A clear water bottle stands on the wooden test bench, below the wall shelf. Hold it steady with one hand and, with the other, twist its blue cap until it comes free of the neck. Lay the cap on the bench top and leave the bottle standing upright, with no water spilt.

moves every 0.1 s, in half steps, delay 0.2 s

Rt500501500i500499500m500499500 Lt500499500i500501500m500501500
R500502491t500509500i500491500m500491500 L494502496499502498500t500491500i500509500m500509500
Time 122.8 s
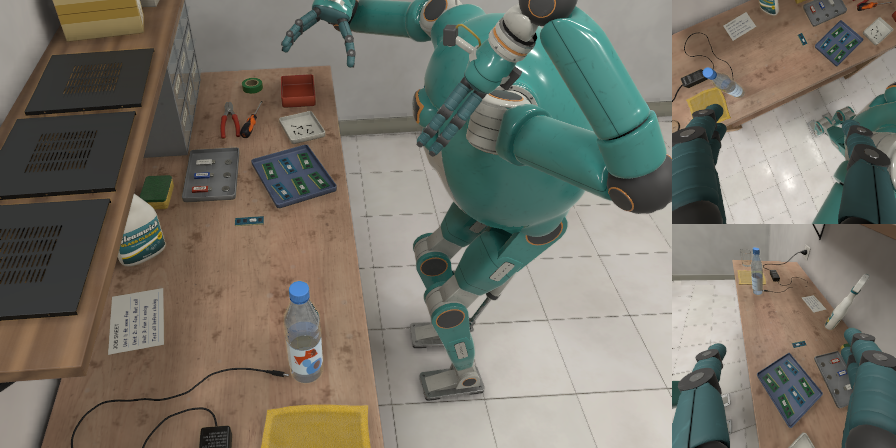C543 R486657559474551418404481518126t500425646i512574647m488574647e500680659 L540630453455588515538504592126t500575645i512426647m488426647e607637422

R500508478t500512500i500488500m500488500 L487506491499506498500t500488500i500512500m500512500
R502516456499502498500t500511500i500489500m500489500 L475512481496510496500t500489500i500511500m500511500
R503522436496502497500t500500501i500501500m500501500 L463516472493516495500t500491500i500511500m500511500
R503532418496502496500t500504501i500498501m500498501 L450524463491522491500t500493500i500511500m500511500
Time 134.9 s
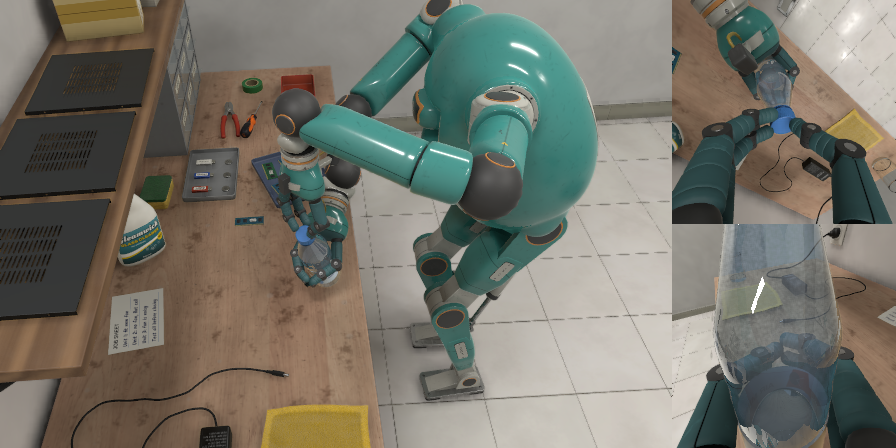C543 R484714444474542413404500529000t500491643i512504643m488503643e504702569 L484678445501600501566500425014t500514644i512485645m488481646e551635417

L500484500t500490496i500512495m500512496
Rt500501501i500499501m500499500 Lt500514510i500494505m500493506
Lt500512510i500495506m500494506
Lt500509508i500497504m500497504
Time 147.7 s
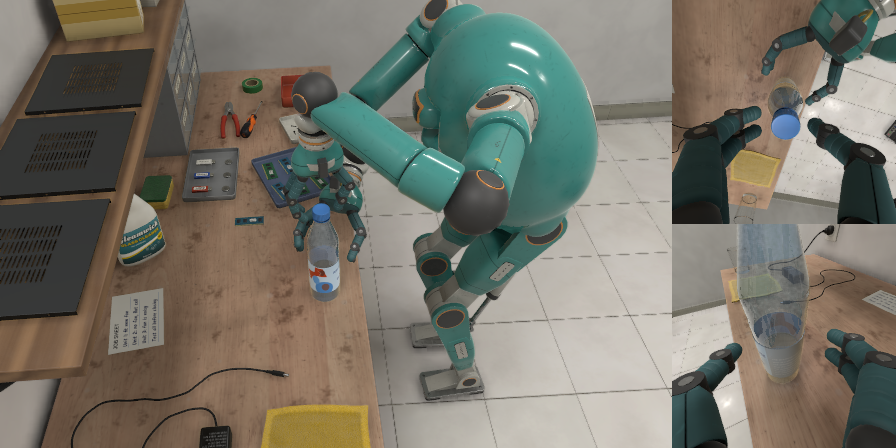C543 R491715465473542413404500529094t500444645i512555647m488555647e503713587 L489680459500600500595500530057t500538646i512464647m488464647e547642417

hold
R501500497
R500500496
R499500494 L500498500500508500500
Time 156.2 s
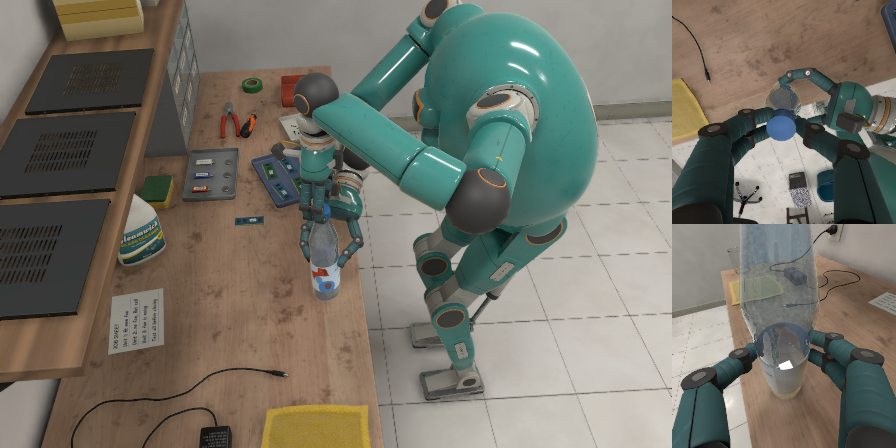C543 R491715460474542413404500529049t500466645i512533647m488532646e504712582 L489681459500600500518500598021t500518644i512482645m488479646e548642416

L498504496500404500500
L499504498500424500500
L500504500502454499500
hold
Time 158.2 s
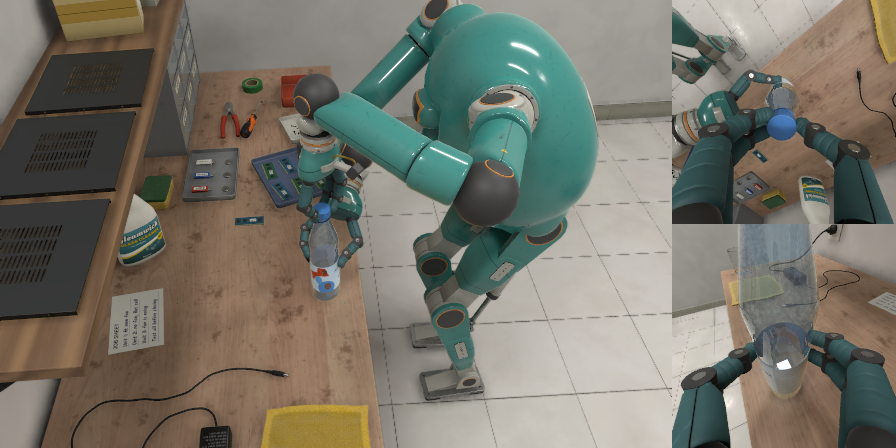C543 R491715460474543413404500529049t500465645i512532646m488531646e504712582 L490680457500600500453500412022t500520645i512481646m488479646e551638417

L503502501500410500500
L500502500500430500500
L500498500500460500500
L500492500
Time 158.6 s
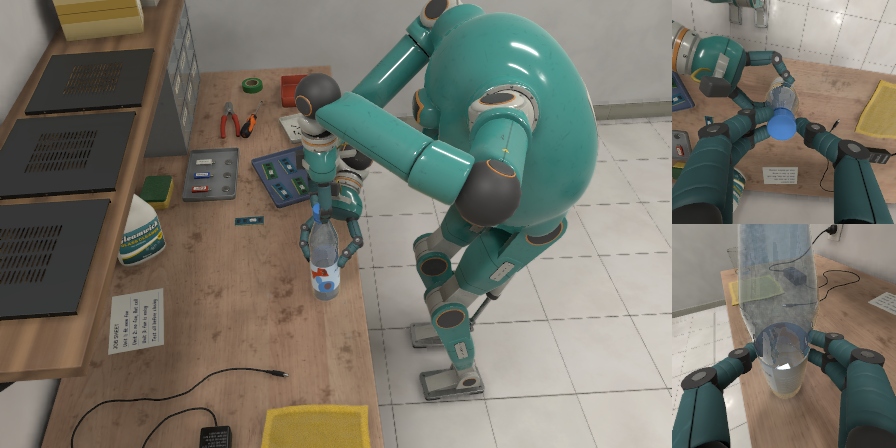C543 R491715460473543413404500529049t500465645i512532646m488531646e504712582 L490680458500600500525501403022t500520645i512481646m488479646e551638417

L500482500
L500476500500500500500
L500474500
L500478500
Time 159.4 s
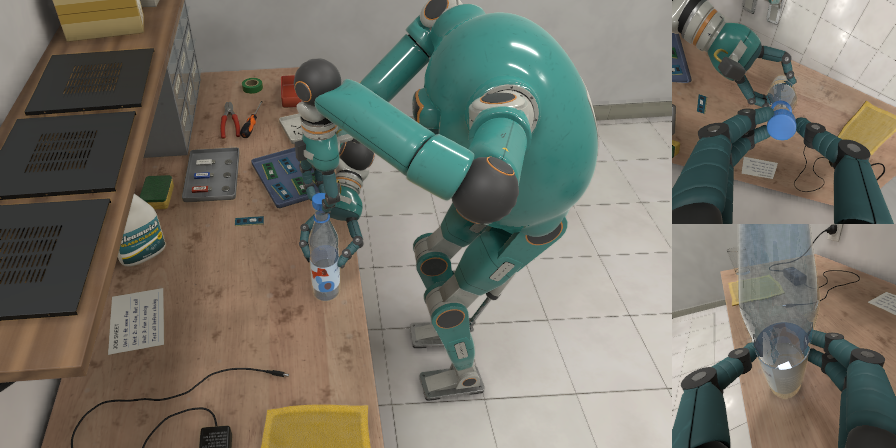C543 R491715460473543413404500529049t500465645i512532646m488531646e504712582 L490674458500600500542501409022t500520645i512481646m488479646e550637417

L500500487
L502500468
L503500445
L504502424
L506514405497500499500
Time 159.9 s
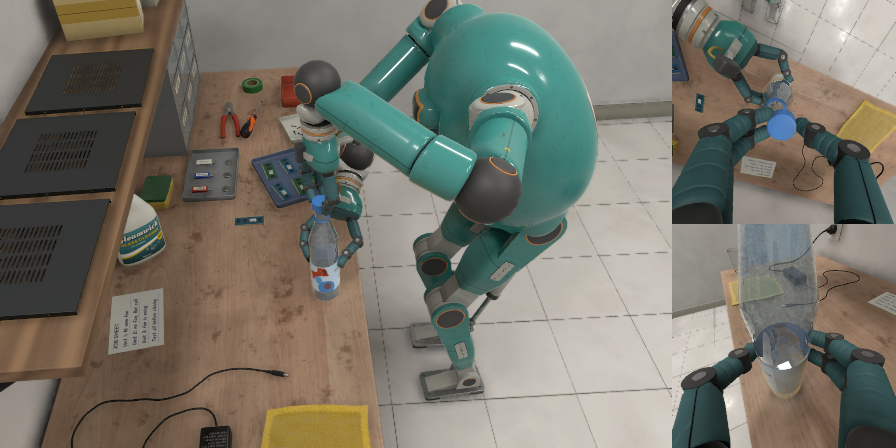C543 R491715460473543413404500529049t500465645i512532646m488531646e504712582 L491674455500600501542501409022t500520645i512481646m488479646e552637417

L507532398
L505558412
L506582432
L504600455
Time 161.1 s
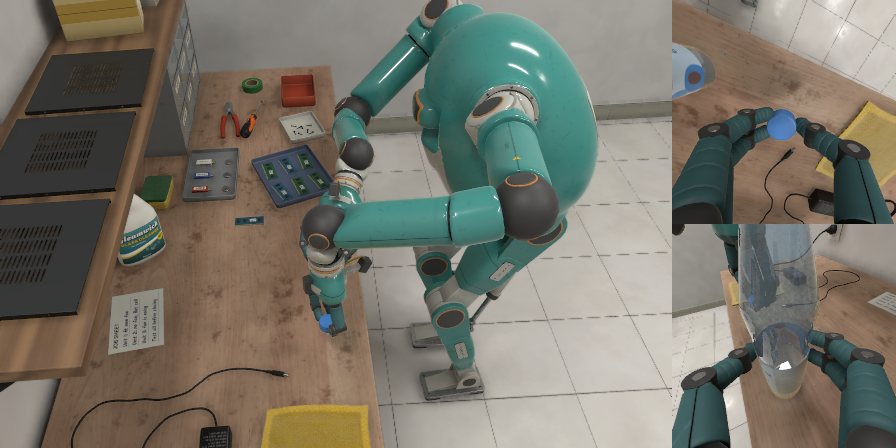C543 R491715460473543414404500529049t500465645i512532646m488531646e504712582 L492723423500600500542500409022t500520645i512481646m488479646e563643413

L498532501
L502526499
L502520499
L500510500
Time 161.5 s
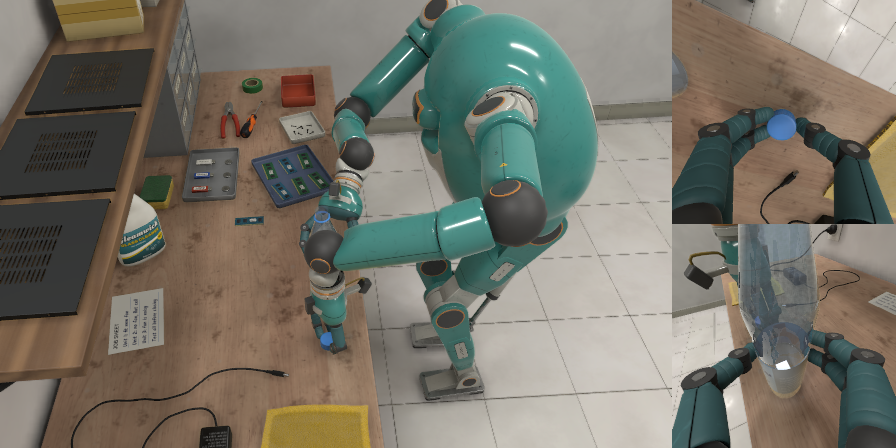C543 R491715460473543414404500529049t500465645i512532646m488531646e504712582 L492733423500600500542500409022t500520645i512481646m488479646e560645413

hold
L500504500500502500500
hold
hold
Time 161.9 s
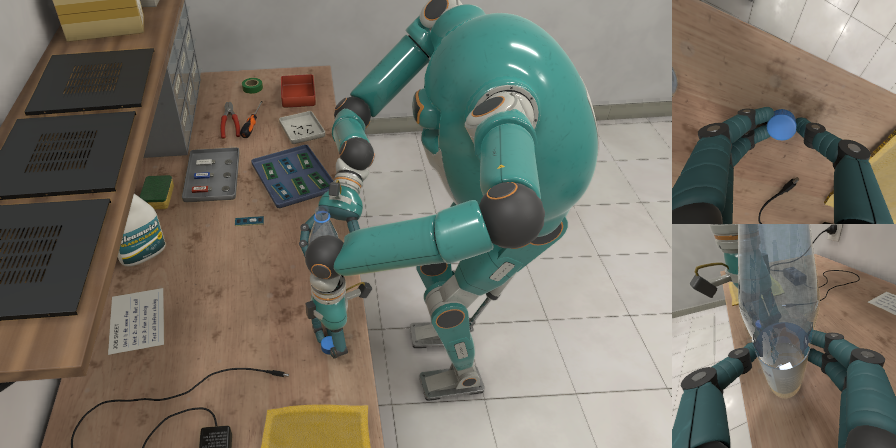C543 R491715460473543413404500529049t500465645i512532646m488531646e504712582 L492735423500600500543500410022t500520645i512481646m488479646e560645413

Rt500511498i500492498m500491498 L500502500t500489496i500506498m500510497
Rt500504500i500497500m500497500 L500500500t500496499i500502499m500503499
Rt500499500i500501500m500501500 Lt500501500i500499500m500499500
Rt500498500i500502500m500502500 Lt500502500i500498500m500498500
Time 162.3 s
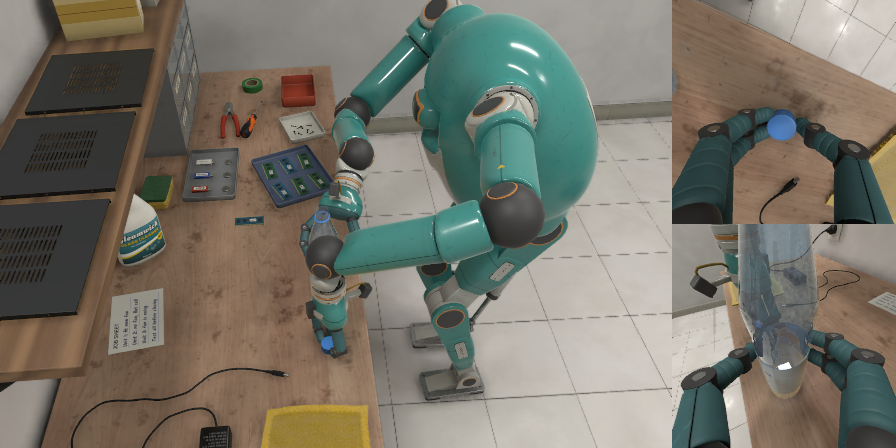C543 R491715460473543413404500529050t500465645i512533646m488531646e504712582 L492735423500600500542500409022t500520645i512481646m488479646e560645413

R499500503t500497500i500503500m500503500 L500494500t500503500i500497500m500497500
R501500506t500497500i500504500m500504500 L500486500t500504500i500496500m500496500
R503498510t500488500i500512500m500513500 L500474500498500501500t500514500i500486500m500487500
R505498513t500480500i500519500m500520500 L502466499496500504500t500521500i500480500m500480500
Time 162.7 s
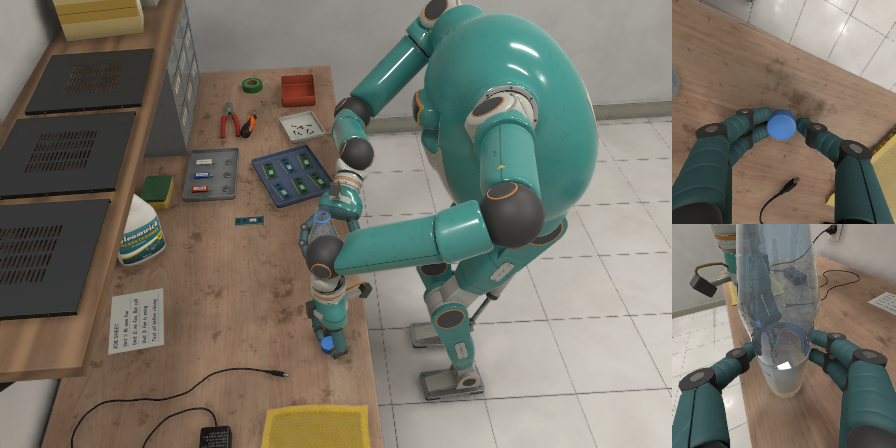C543 R491715460473543413404500529056t500462645i512535647m488534647e504712582 L493734423500600500542500409027t500522645i512479646m488476646e560645413

R506498517t500478500i500524500m500525500e497500515 L504464498492500511500t500521500i500480500m500481500
R506496521t500483500e496502518 L505464497488500515500i500486500m500488500
R508496525e497504520 L506460495483500520500
R509494527 L510458493480500523500
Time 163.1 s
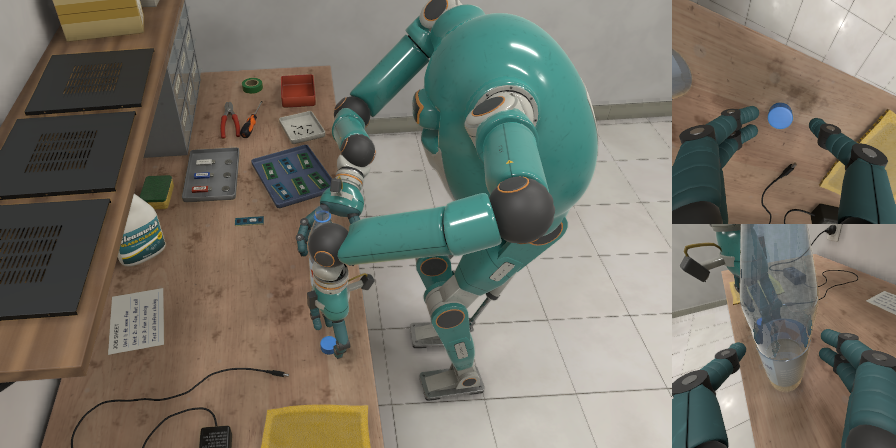C543 R492714463473542413404500529091t500444646i512552647m488552647e503713584 L493728423496600496542498409062t500540646i512462646m488460646e564642413

R509488531t500499500 L513452491478500527500
R511486535i500501500 L517452489477500530500
R513484538 L518452486477500530500
R514480540 L519456484476500528500
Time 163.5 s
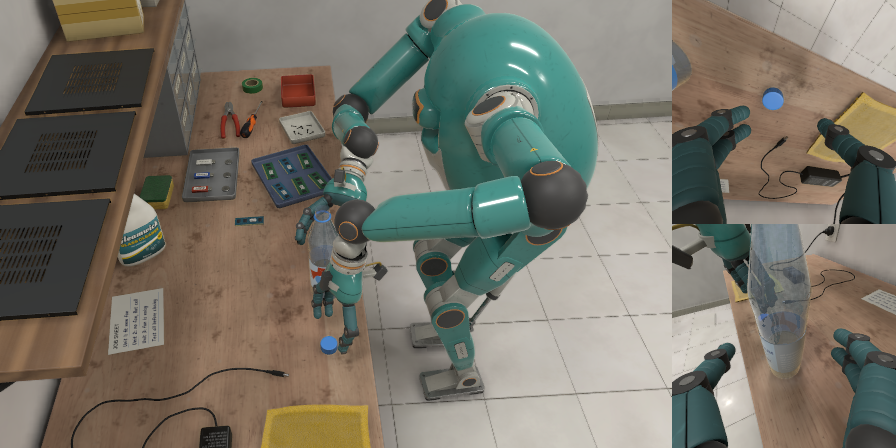C543 R494712469473542413404500529109t500436646i512562647m488562647e502715590 L495717420477595480543491410074t500547645i512455646m488455646e578634415

R511476539e491498527 L519462484479500524500
R512474537e490494525 L517468485481502521500
R510478533e492496520 L512478489488502515500
R508482525e494498514 L508486494492500511500
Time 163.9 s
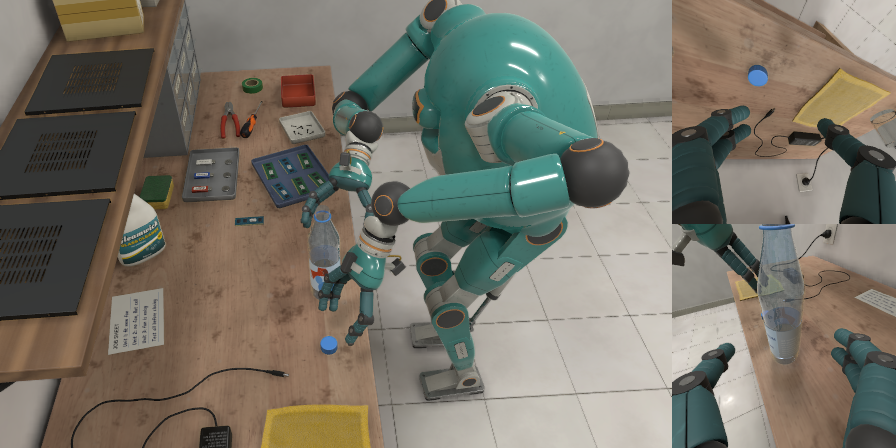C543 R496708478473542413404500530110t500435646i512563647m488562647e501715596 L498708417459584464546485412075t500547645i512455646m488455646e590628419

R506488517e496498509 L504494496
R503488510e496496506
R500494504e499498503
Re498500501
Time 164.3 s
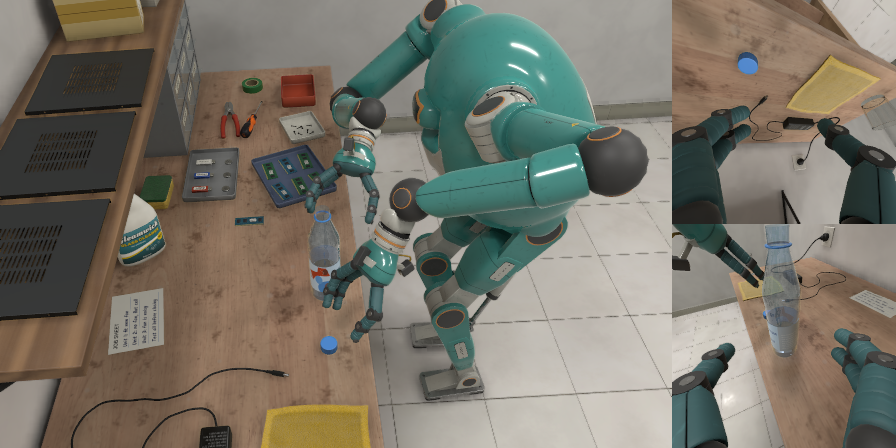C543 R498704483473543414404500529110t500435646i512563647m488562647e500714598 L500705415453579460546483413075t500547645i512455646m488455646e593627421

hold
hold
hold
hold
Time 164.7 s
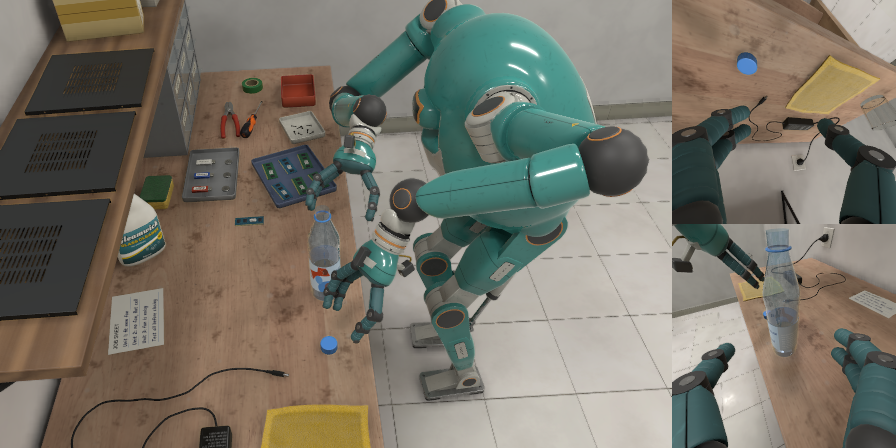C543 R498704484474543413404500529110t500435646i512563647m488562647e500714599 L500705415453579460546483413075t500547645i512455646m488455646e593627421

hold
hold
hold
hold
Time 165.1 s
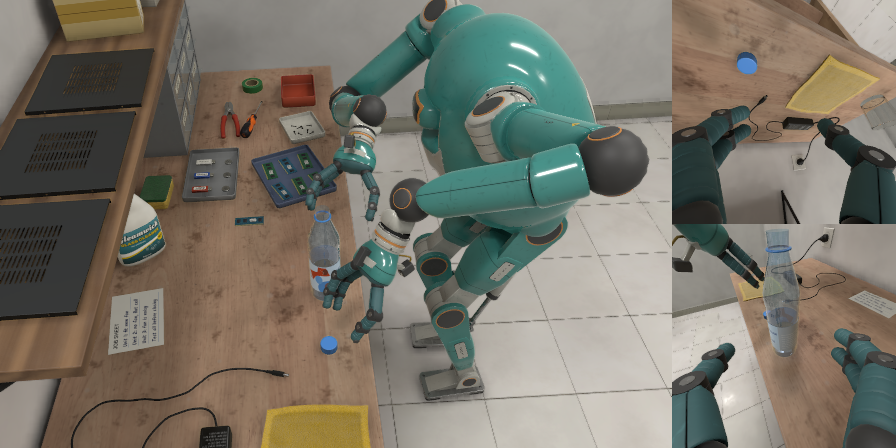C543 R498704484473543413404500529110t500435646i512563647m488562647e500714599 L500705415453579460546483413075t500547645i512455646m488455646e593627421

hold
hold
hold
hold
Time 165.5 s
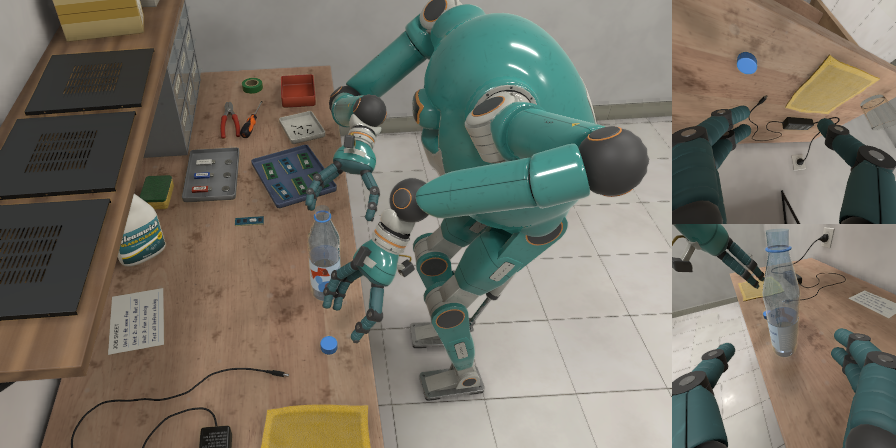C543 R498704483473543413404500529110t500435646i512563647m488562647e500714599 L500705415453579460546483413075t500547645i512455646m488455646e593627421

done
